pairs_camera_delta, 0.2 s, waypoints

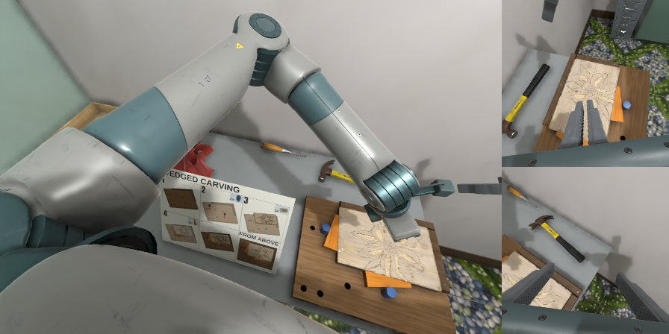R 644 49 563, -11 9 99, 98 -14 12, 123. L 369 151 536, 53 46 71, 13 78 -61, 8. Base. Camera 765, 0 -59 -81

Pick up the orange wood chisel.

R: position x=-23 y=-9 z=+24 rotation rx=-2.5 ry=+4.3 rz=+11.1 grip=-6 | L: position x=-22 y=-28 z=+34 rotation rx=-5.6 ry=-8.8 rz=-10.2 grip=+6 | base forward=+0 left=+0 turn_left=+0.0
